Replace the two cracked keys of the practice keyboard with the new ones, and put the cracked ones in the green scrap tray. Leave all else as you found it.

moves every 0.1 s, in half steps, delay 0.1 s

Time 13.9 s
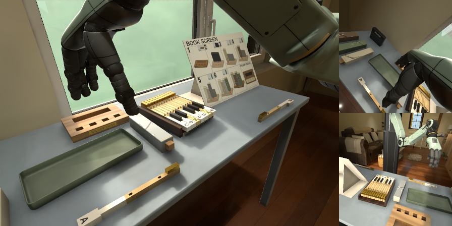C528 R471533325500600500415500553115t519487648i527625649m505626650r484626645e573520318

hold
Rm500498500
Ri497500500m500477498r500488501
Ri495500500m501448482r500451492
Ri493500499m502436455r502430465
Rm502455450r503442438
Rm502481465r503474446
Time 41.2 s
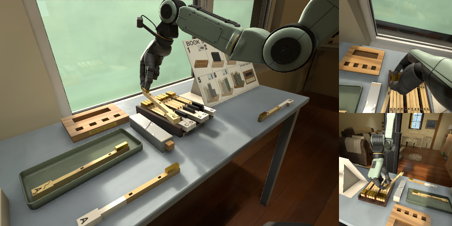C528 R475560414480589459462532587010t519533648i522573648m508552580r487546571e570522364

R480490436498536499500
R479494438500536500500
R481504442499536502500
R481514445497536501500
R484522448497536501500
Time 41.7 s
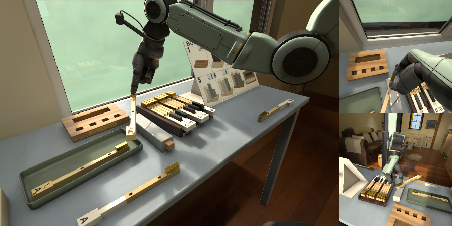C528 R468558397466588468494532595010t519533648i522573648m508552580r487546571e569525353

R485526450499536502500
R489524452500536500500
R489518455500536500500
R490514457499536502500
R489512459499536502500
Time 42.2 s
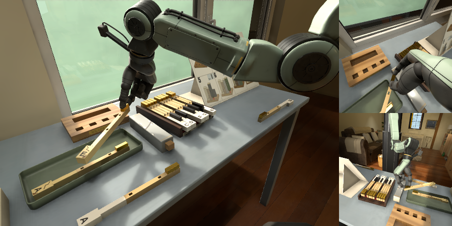C528 R464564384456588482527532591010t519533648i522573648m508552580r487546571e566525344

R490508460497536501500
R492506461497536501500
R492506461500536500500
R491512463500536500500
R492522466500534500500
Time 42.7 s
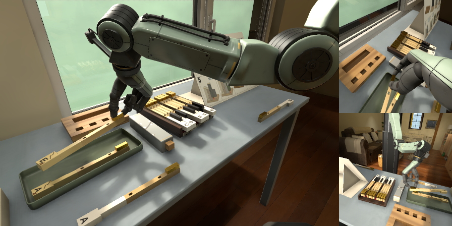C528 R461566373451587498557533575010t519533648i522573648m508552580r487546571e559522338

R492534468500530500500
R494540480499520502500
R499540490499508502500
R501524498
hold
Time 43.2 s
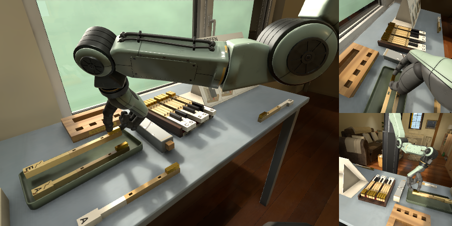C528 R460576367451587510572534561010t519533648i522573648m508552580r487546571e554518335

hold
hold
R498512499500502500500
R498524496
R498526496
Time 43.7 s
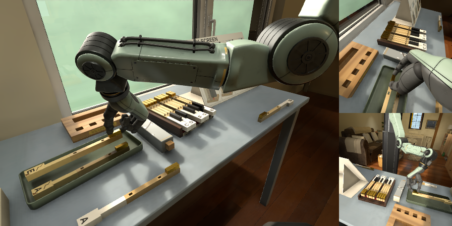C528 R460578367451587510572534560010t519533648i522573648m508552580r487546571e553517335

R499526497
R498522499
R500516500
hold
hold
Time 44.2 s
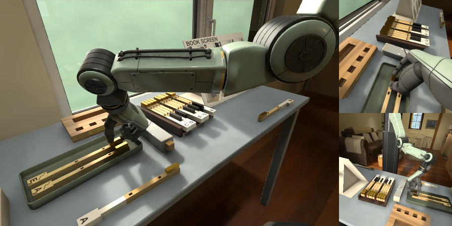C528 R459584366451587510573534560011t519533648i522573648m508552580r487546571e552517335

R500502500
hold
Rt502512497i501492498
Rt500504499i500497499
Rt500499500i500501500
hold
R500502500t500499500i500501500
Rt500499500i500501500
Rt500496500i500503500
Rt500492501i499508501m500500503r500501503
Rt500491501i498509501m500500506r500501505
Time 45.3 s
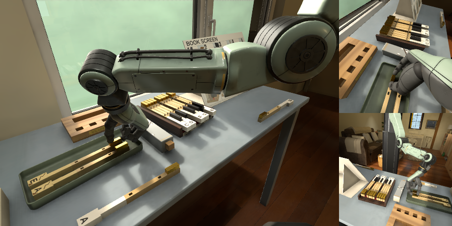C528 R459584366451587510572534560014t519531648i522576648m508552580r487546571e552517335

Rt500492501i498508501m500500507r500501506
Ri499505501m499500506r500502505
Rt500501500m499500503r500502504
Ri499502501m500500502
Rt500503500i499502500
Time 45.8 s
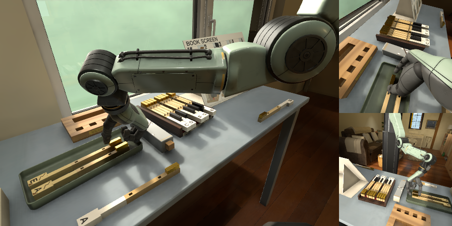C528 R459584366451587510572534560028t519522649i520586650m508552588r487548578e552517335

Ri499502500
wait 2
R502486501i499503500
R502470501
R500458500i500501500
R502452497i500499500
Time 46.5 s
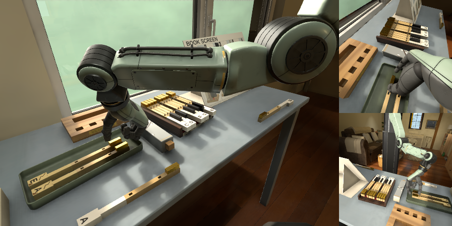C528 R459581366451587510572534560027t519524649i519589650m508552589r487549579e553517335

R514452490499500497500
R527460482497498493500
R530470479497498493500i500499500
R528482480497500493500
R515492488498500496500
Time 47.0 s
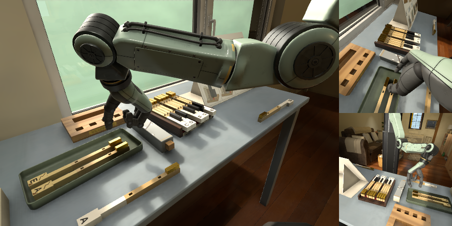C528 R464569363454588508573532560027t519524649i519588650m508552589r487549579e556520334

R504498498
hold
hold
R500500500
hold
Re501492498
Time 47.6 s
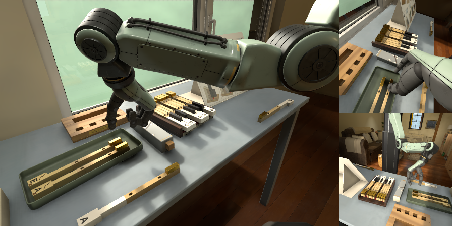C528 R467569361455589507573532560027t519524649i519588650m508552589r487549579e557520333

Re503484499
R500502500e503478499
Re503476499
Re503472499
Re503466499
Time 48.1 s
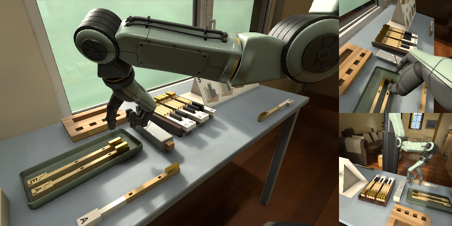C528 R466569361455589507573532560027t519524649i519588650m508552589r487549579e557516333

Re503462499
Re502460501
Re500460500
Re500460500
Re497460501
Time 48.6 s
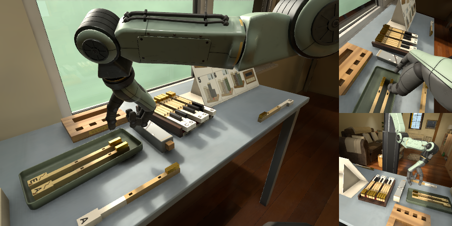C528 R467569361455589508574532560027t519524649i519588650m508552589r487549579e557505333

Re496458499
Re496458499
R500498500e496462499
Re496468499
R500498500e496474499
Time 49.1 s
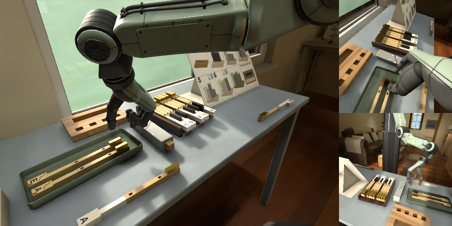C528 R466569361455589508573532560027t519524649i519588650m508552589r487549579e556494333

Re497480501
hold
hold
hold
hold
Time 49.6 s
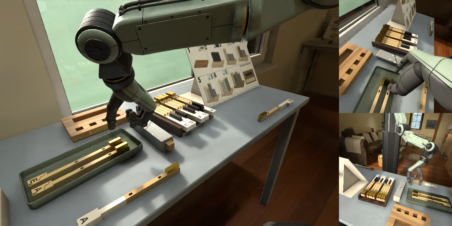C528 R466569361455589507573532560027t519524649i519588650m508552589r487549579e555489333

R515498491498498496500
R533496479496498492500
R552498465492498487500
R567498453489496483500
R575498449487496480500
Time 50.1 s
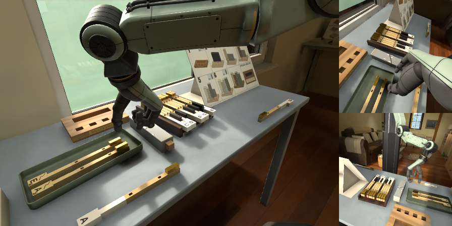C528 R474568357460592504574530560027t519524649i519588650m508552589r487549579e560493332

R577500448485496478500
R574506450487496480500
R566512455489496481500
R553520463489498483500
R540530472492498487500
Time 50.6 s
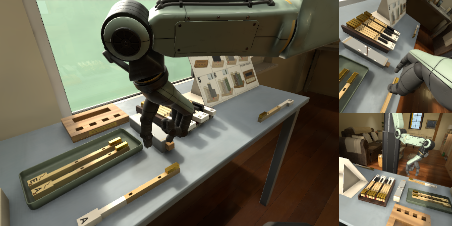C528 R495570343478597492577523560027t519524649i519588650m508552589r487549579e572499330

R525536483
R509532494
R503518499498500499500
R500506500
hold
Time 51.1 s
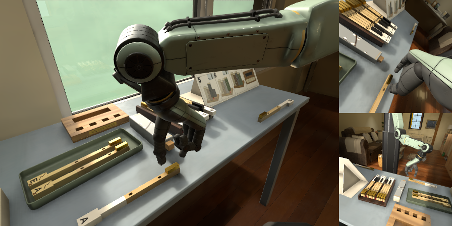C528 R501577338483598488578521560027t519524649i519588650m508552589r487549579e574500329

hold
R500514500
R498530499
R498534499
R500528500
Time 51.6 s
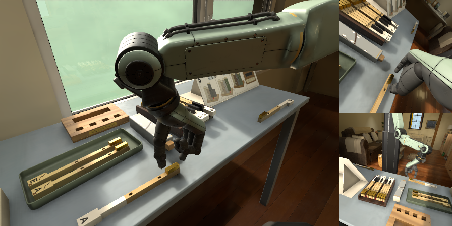C528 R501581338484598488578521559027t519524649i519588650m508552589r487549579e572499329

R503524499
R503520499
R500512500
hold
hold
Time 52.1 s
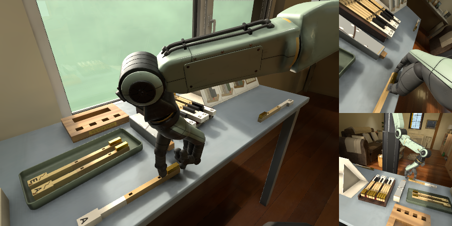C528 R501587338483598488578521559026t519525649i519588650m508552589r487549579e571499329

Rt500502500i500497500
Rt501505500i501494500
hold
Rt501506500i500498500
Rt501506500i500499500
Rt501507500
Rt501506499i501493499
Rt502514497i502484497m500500497r500500498
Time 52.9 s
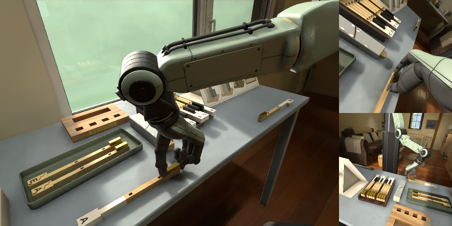C528 R501587338483598487578521559022t519527650i520586651m508552589r487549579e571499329

R502502501t502522494i503476494m500500496r500500496
Rt502525493i503475493m500500496
Rt502526493i504475493m500500496r500500497
R500502500m500500496r500500497
Rm500500496r500500497
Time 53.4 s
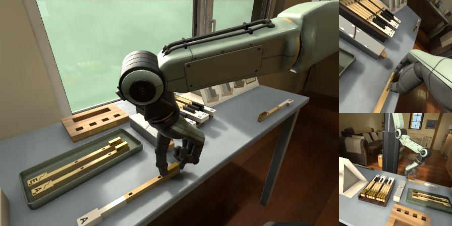C528 R501587338483598487578521559020t519529649i520583650m508552583r487549575e571499329

Rm500500496r500501497
Rm500500496r500501497
hold
Rm500501498r500501497
hold
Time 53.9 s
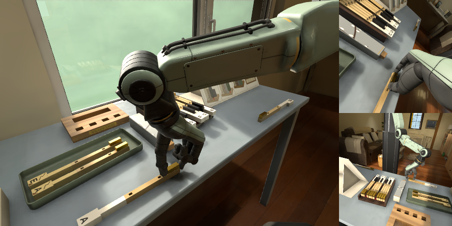C528 R501587338483598487578521559020t519529649i520583650m508552578r487550570e571499329

Rm500502498r500501498
hold
hold
Rt502521495r500497501
hold
hold
Rr500498501
hold
Rt501518496r500498502
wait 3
R500488500
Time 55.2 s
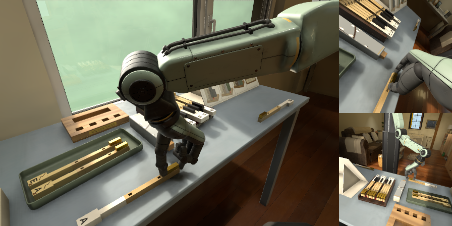C528 R501587338483598487578521559022t519527649i520582650m508554575r487545571e571499329

R500472500
R500456500
R500448500
R500450500
R500460500
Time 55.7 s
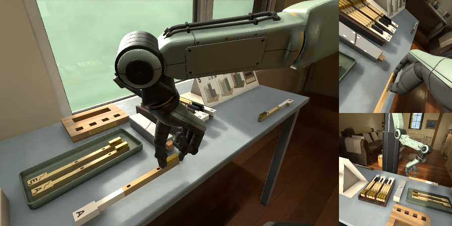C528 R501578338483598488578521559022t519527649i521581650m508554575r487545571e573500329

R498478499
hold
hold
hold
R501490517
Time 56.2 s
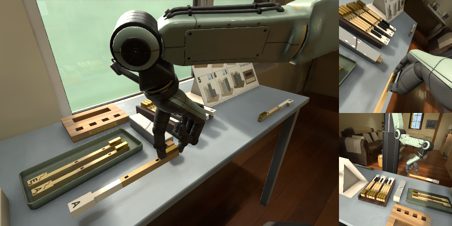C528 R501573338484598488578521559022t519527649i521581650m508554575r487545571e574500329

R500480536500496500500
R498478554500484500500
R499480564500472500500
R499486557500466500500
R499492549500464500500
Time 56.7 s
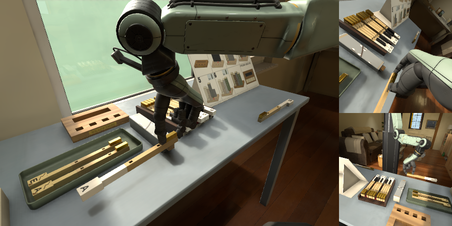C528 R500568349485598485570521568022t519527649i521581650m508554575r487545571e576501332

R497496544501464503500
R499498542501464503500
R499496545502464501500
R501496546502466501500
R499498545502466501500
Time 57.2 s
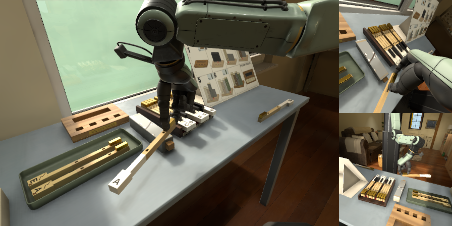C528 R500567362491598481542521588022t519527649i521581650m508554575r487545571e582503335

R499498545502464501500
R504498545499464502500
R504498548499464502500
R502498554502464501500
R500500562502464501500
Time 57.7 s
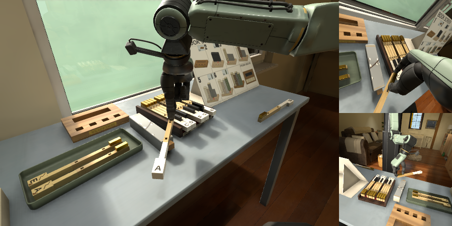C528 R501566375498598478509522597022t519527649i521581650m508554575r487545571e587505338

R495500569501466503500
R493500577501466503500
R490502587500464500500
R486502594500464500500
R483502599501466503500
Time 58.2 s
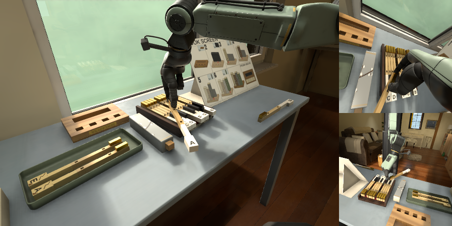C528 R500566395506597478475522594022t519527649i521581650m508554575r487545571e587504345

R483502602501466503500
R482502603502466501500
R482502603502466501500
R482502600500468500500
R483504592499472502500
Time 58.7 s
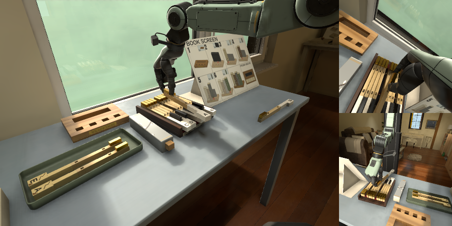C528 R495567423512597481445522580022t519527649i521581650m508554575r487545571e577497361

R488512566501480503500
R493520536502488501500
R497514512
R499504502
hold
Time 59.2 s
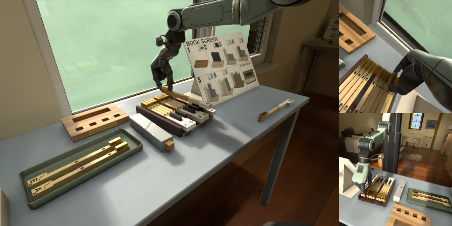C528 R492571439515597483432523570022t519527649i521581650m508554575r487545571e569488374

hold
R507500507
R513500513
R508502510
hold
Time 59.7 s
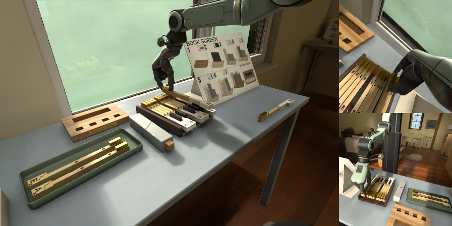C528 R494571440515598484432522570022t519527649i521581650m508554575r487545571e570488374

R500504500
R500508500
R500510500
R500510500
hold
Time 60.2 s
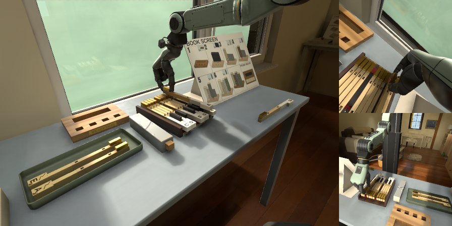C528 R494573441515598484432522570022t519527649i521581650m508554575r487545571e570488375

R500502500
hold
hold
R498506499
R499512497
